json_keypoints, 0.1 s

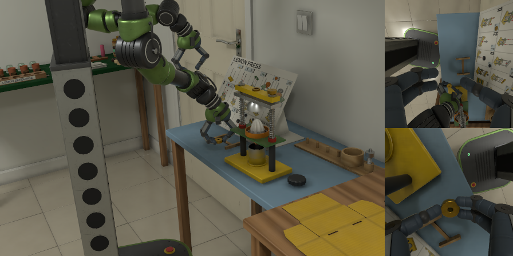R 348 -30 55, 0 0 -100, -98 18 0, 21, tips 0 -19 129, 12 19 131, -12 20 130. L 302 155 283, 0 0 -100, 99 13 0, 34, tips 0 27 130, 12 -25 131, -12 -25 131. Base. Camera -57 -1525 732, 19 91 -37, 97 -23 -7
{"right": {"points": [347.8, -29.6, 175.4, 368.5, -33.3, 55.5, 328.0, -26.0, 55.3], "thumb": [0.0, -19.1, 128.9], "index": [11.5, 18.7, 130.6], "middle": [-11.5, 19.6, 130.4]}, "left": {"points": [301.6, 154.9, 403.0, 328.7, 158.7, 283.0, 274.9, 151.8, 282.9], "thumb": [0.0, 26.5, 129.6], "index": [11.5, -24.7, 130.7], "middle": [-11.5, -25.0, 130.5]}, "base": [0.0, 0.0, 0.000]}

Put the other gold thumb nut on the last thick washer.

{"right": {"points": [351.6, -12.5, 213.0, 366.9, -13.0, 93.3, 340.8, -9.5, 92.8], "thumb": [0.0, -14.8, 126.6], "index": [11.5, 15.4, 128.8], "middle": [-11.5, 15.1, 128.5]}, "left": {"points": [301.5, 154.9, 403.0, 328.5, 158.8, 283.1, 274.8, 151.8, 283.0], "thumb": [0.0, 26.5, 129.7], "index": [11.5, -24.6, 130.1], "middle": [-11.5, -24.8, 130.5]}}
